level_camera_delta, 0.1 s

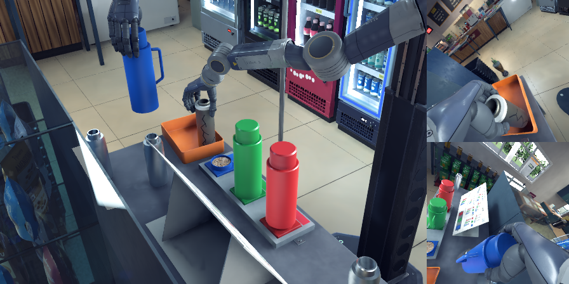R -225 419 1097, 0 100 0, 1 0 -100, 69, tips 16 5 125, 21 89 125, 4 89 125, -12 81 122, -27 84 109. L -67 688 1225, 0 100 0, 67 0 -74, 51, tips 15 -13 125, 21 -79 126, 3 -78 126, -12 -72 122, -27 -73 109. Base. Camera 844, -3 55 83, 100 6 0

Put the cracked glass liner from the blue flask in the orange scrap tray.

R500499500500500500485t500526498i499484500m501492499r500498500 L500511500500500500485t500484498i499510499m501506499r500500500l500499500 B500500500
